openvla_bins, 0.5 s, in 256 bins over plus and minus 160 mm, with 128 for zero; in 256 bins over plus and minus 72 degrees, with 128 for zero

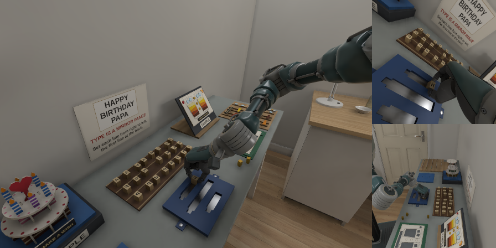R 31 179 601, -4 87 49, -84 -30 45, 8, tips 15 30 123, 16 63 125, 6 45 63, -10 43 56, -22 42 51. Base. Camera 1284, 1 -87 -49

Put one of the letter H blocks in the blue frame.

129 130 129 129 128 129 0 128 128 128 129 129 128 128 128 128 128 128 128 128 128 128 128 128 128
